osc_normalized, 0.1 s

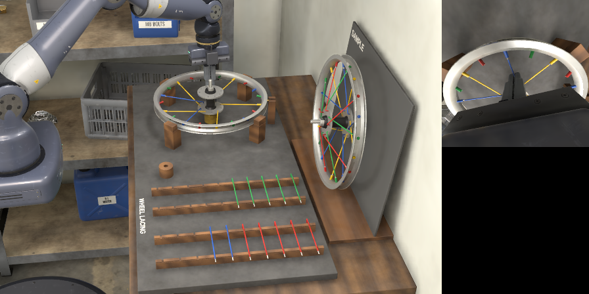R 602 271 92, 1 -12 -99, 100 10 0, 1. Base. Camera 334 -1432 1036, 14 82 -56, 98 -17 0

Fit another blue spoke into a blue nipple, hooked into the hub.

[0.001, 0.004, 0.000, 0.007, 0.000, 0.000, 0.99, 0.000, 0.000, 0.000]
